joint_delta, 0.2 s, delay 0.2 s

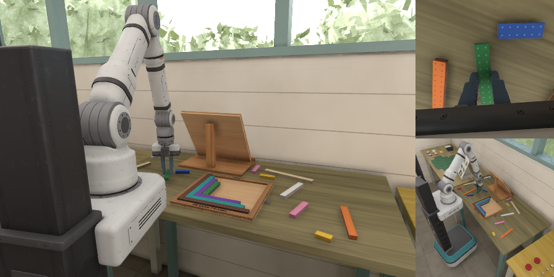R joints -2 39 124 0 17 -11, 486 11 34, 0 0 -100, 22 -97 0, 19. Torso joints 565. Base. Camera -539 -412 440, 94 23 -24, 23 -97 -2

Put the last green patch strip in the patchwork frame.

R533447532501520604481 B500500500
